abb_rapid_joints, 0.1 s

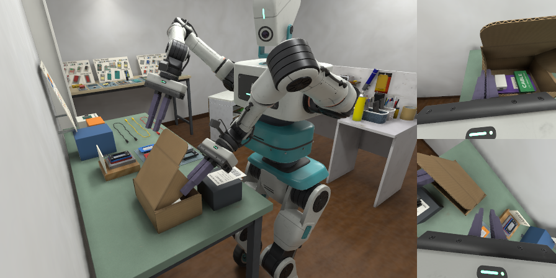R joints 141 31 -122 112 -77 65 33, 493 -128 235, 45 1 -89, 57 -78 28, 18. L joints 117 12 -133 131 -145 81 140, 497 84 103, 85 2 -53, 5 -100 4, 2. Torso joints 347. Base. Camera 740 620 519, -48 -78 -41, -84 54 -4
T_ROB_R: MoveAbsJ [140.8,30.9,-121.9,112.1,-76.7,65.0,33.3], vmax, fine, tool0;
T_ROB_R: g_MoveTo 18.0;
T_ROB_L: MoveAbsJ [117.1,11.6,-132.6,130.7,-144.7,81.0,140.1], vmax, fine, tool0;
T_ROB_L: g_MoveTo 2.1;
Set_torso [347.0];
Set_base [0.0,0.0,0.0];

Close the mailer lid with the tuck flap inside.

T_ROB_R: MoveAbsJ [136.5,25.4,-117.3,99.9,-69.6,71.6,12.1], vmax, fine, tool0;
T_ROB_R: g_MoveTo 58.0;
T_ROB_L: MoveAbsJ [117.1,11.7,-132.6,130.6,-144.6,80.6,139.9], vmax, fine, tool0;
T_ROB_L: g_MoveTo 0.3;
Set_base [0.0,-0.1,0.0];
